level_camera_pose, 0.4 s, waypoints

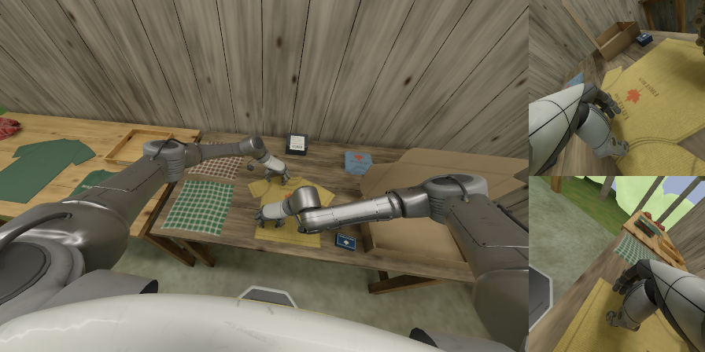R 25 691 287, 0 100 0, -99 0 15, 42, tips 14 25 133, 24 82 135, 6 85 135, -11 86 131. L 56 692 511, 0 100 0, -99 0 15, 54, tips 13 -16 134, 25 -86 136, 6 -87 135, -11 -86 131. Base. Head 9 52. Camera 734, 0 79 62, 100 0 0
R506673322500600500401500515042t500500500i500500500m500500500r500500500 L514673378500600500401500515054t500500500i500500500m500500500r500500500 B500500500 E500500

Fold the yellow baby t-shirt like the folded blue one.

R506675322500600500401500514047t499493500i501500500m500497500r500497500 L514675378500600500401500515029t501487498i499510499m500506499r500503500
